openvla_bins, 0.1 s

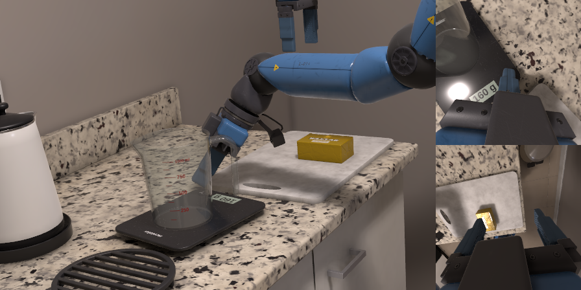R 179 -225 1581, 10 95 28, 55 -29 78, 94. L -30 60 1330, -51 84 20, -6 -27 96, 0. Camera 483, -10 -95 -29

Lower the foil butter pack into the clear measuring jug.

128 128 128 128 128 128 255 135 121 128 118 143 136 106
